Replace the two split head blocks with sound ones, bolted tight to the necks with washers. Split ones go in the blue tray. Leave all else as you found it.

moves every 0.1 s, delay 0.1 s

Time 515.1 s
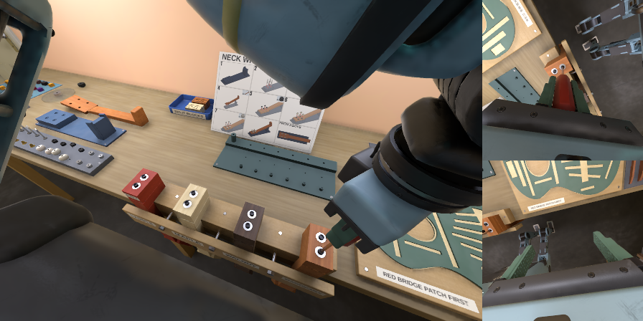C548 R602540242500600501594500465110e625506171 L536563272500600500412500453026e466489298 E520548

hold
L500501500500523500500e502519516
L500501500500546500500
L500501501499555500500
L500501501498556500500
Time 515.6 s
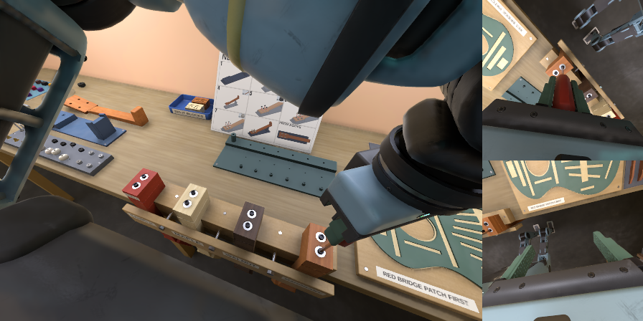C548 R602540242500600501594500465110e625506171 L536563272500600501401500484026e467496304 E520548

L500501501499556500500e503519511
L500501500500556500500
L500501500500556500500
L500501500500556501500e505518507
L500501501500555501500e503511504
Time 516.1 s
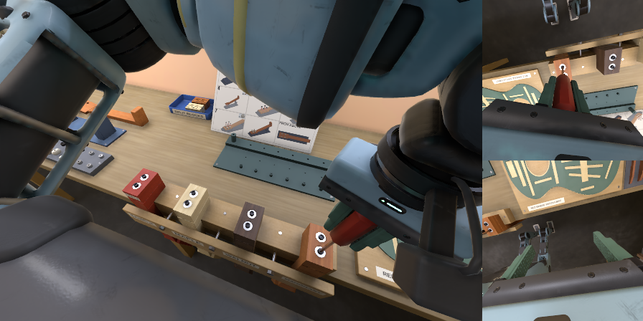C548 R602540242500600501594500465110e625506171 L536563272500600500437500578026e468508310 E520548

L500501501500554500500e502509503
L500501501500553500500
L500501501500555500500e505515504
L500501501500556501500
L500501501500556500500e504513503
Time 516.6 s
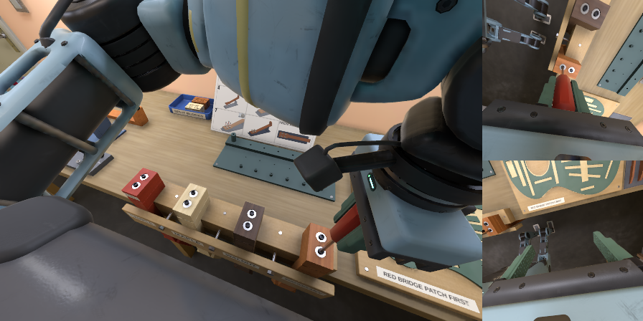C548 R602540242500600501594500465110e625506171 L536563272500600499533500594026e470515312 E520548

L500501501500556500500
L500501501501555500500
L500501501501556500500e504512502
L500501501500553500500
L500501501500535500500
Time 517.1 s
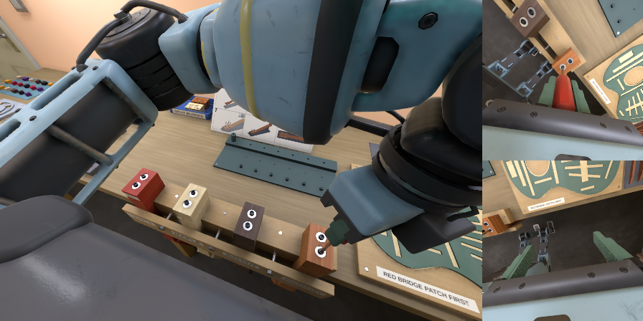C548 R602540242500600501594500465110e625506171 L536563272500600499598500519026e472522314 E520548

L500501501501513500500
hold
L500501501501500500500
hold
L500501501501502500500e499495499
